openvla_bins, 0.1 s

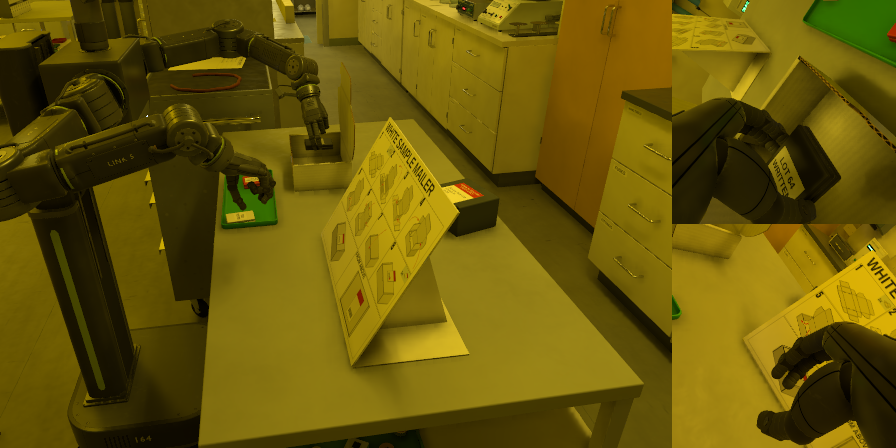R -158 -44 1041, 10 85 52, 83 -36 43, 28, tips 12 19 104, 20 60 105, 5 59 105, -8 34 56, -18 33 50. L -54 -224 1496, 22 84 49, -12 -48 87, 49, tips 12 -9 104, 20 -70 105, 5 -70 105, -8 -35 47, -18 -35 42. Base. Camera 621, -2 -87 -49

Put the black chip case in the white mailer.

128 128 128 128 128 128 91 128 128 128 128 128 128 128 128 128 128 128 128 128 128 128 129 140 135 128 128 128 107 128 128 128 128 128 128 128 128 128 128 128 128 128 128 128 128 128 128
